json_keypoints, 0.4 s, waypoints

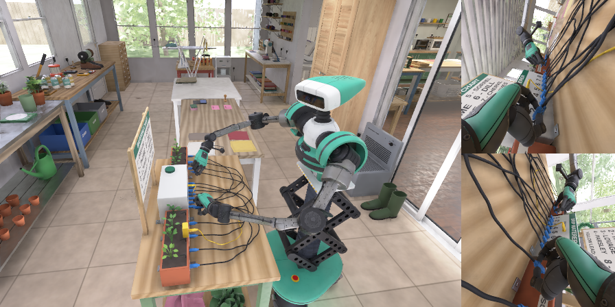R 649 -178 53, 58 2 -82, -2 100 1, 3, tips 18 34 106, 19 57 108, 7 46 62, -10 43 56, -22 42 51. L 643 114 54, 61 -33 -72, 0 91 -41, 3, tips 18 -34 107, 18 -57 108, 7 -45 63, -10 -44 55, -22 -42 51. Base. Camera 640 1030 864, -14 -86 -49, -99 14 3
{"right": {"points": [579.4, -179.9, 151.0, 648.8, -189.3, 52.8, 648.4, -166.7, 53.0], "thumb": [17.7, 33.9, 106.3], "index": [19.2, 57.2, 108.2], "middle": [6.7, 45.7, 62.0], "ring": [-9.9, 43.0, 55.7], "little": [-21.9, 42.1, 50.6]}, "left": {"points": [569.8, 153.9, 140.8, 643.2, 124.8, 49.7, 643.2, 104.2, 59.0], "thumb": [17.9, -33.7, 106.6], "index": [18.3, -57.4, 108.4], "middle": [6.6, -45.2, 62.5], "ring": [-9.9, -43.5, 55.4], "little": [-21.8, -42.0, 50.7]}, "base": [0.0, 0.0, 0.000]}

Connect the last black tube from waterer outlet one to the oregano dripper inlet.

{"right": {"points": [592.5, -180.0, 130.2, 657.1, -187.2, 28.8, 656.5, -167.2, 29.0], "thumb": [18.7, 40.4, 103.1], "index": [20.3, 49.3, 103.4], "middle": [6.7, 45.7, 61.9], "ring": [-10.3, 42.5, 55.8], "little": [-21.2, 41.3, 51.3]}, "left": {"points": [578.3, 153.6, 115.0, 653.3, 122.2, 26.2, 652.9, 104.0, 34.5], "thumb": [18.6, -41.1, 103.3], "index": [19.3, -50.4, 104.4], "middle": [6.7, -44.9, 62.7], "ring": [-10.1, -43.4, 55.5], "little": [-21.3, -41.7, 51.0]}, "base": [0.6, 0.1, 0.000]}
